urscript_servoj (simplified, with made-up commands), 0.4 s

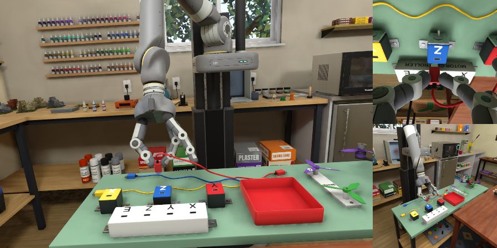R joints 48 54 18 104 -8 5 -120, 604 -294 127, 39 -1 -92, 9 100 3, 11, tips 0 -19 175, 30 95 177, 0 16 177, -30 95 176. Torso joints 917. Base. Camera 1178 -262 354, -97 8 -23, 10 99 -6
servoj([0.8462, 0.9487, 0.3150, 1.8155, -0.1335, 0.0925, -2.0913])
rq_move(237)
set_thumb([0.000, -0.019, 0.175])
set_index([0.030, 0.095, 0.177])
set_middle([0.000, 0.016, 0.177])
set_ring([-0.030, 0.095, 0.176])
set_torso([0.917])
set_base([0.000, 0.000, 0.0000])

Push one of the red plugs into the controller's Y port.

servoj([0.7914, 1.0675, 0.3680, 1.7298, -0.0630, -0.1978, -1.9758])
rq_move(255)
set_thumb([0.000, 0.005, 0.163])
set_middle([0.000, -0.021, 0.156])
set_ring([-0.030, 0.095, 0.177])
set_base([0.000, 0.000, -0.0002])
